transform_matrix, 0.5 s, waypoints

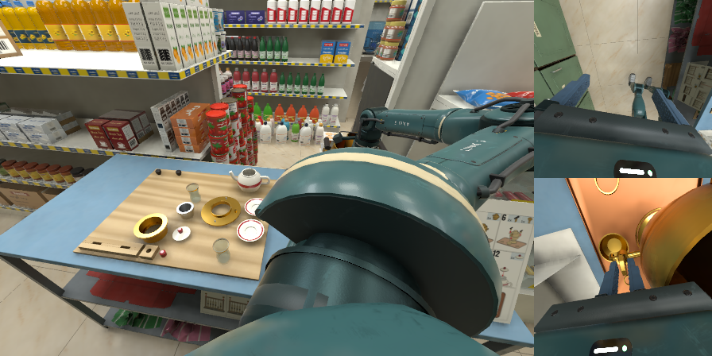R 51 -701 961, 0 -1 -100, 31 -95 1, 17. L 452 369 1133, 0 0 -100, 0 -100 0, 110. Base. Head -63 38. Camera 69 -77 1386, 36 -70 -62, -89 -46 0
right matrix: 0.952 0.308 0.004 0.051 0.308 -0.951 -0.007 -0.701 0.001 0.008 -1.000 0.961; gripper: 0.017
left matrix: 1.000 0.001 0.000 0.452 0.001 -1.000 0.000 0.369 0.000 0.000 -1.000 1.133; gripper: 0.110
base: 0.000 0.000 0.000
head: -1.098 0.663

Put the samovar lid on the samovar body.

right matrix: 0.952 0.307 0.004 0.051 0.307 -0.952 -0.006 -0.702 0.002 0.007 -1.000 0.979
left matrix: 1.000 0.001 0.000 0.452 0.001 -1.000 0.000 0.370 0.000 0.000 -1.000 1.133
head: -1.096 0.663
